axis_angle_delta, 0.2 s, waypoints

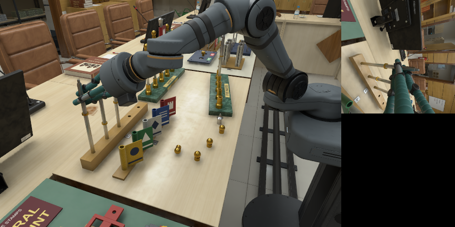R 733 386 228, 85 1 -53, 45 50 74, 19. Base. Camera 293 848 535, 30 -80 -52, -93 -36 0

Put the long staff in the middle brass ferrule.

position: 0.0 0.0 2.2; rotation: 0.54 0.36 -0.76 0.6; gripper: 1.3
base: 0.0 -0.1 0.0
